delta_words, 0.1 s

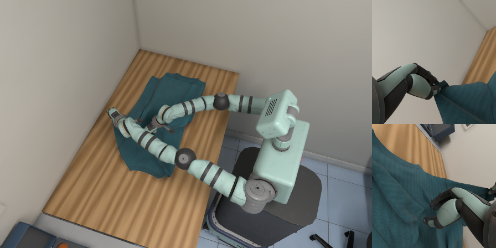R -139 1192 713, -9 98 19, -90 0 -43, 26, tips 13 20 104, 18 58 105, 3 59 105. L -310 1062 738, -32 88 34, 61 47 -64, 0, tips 14 -37 102, 17 -48 105, 3 -45 104. Base. Camera 2061, 4 83 55, 100 -5 0

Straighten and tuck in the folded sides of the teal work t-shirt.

R left 2 down 2 near 1 cw 3 tipright 1 open 1t500500500i500500500m500500500 L right 0t501488495i499513495m500502499 B500500500
